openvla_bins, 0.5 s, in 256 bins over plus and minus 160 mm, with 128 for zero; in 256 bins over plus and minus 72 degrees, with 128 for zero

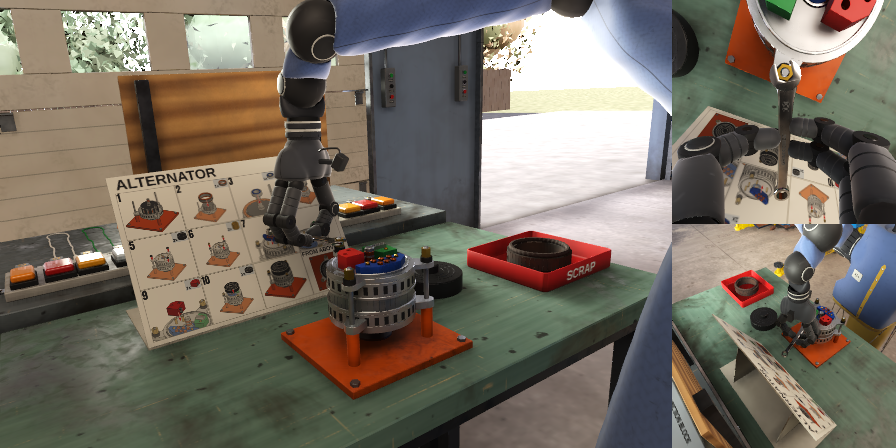R -52 32 861, 1 98 21, -63 17 -76, 7, tips 0 -15 157, 15 15 159, -15 15 161. Base. Camera 1207, -6 -96 -26

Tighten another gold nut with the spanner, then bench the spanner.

134 126 134 129 145 133 0 128 128 128 128 128 128 128 128 128 128 128 128
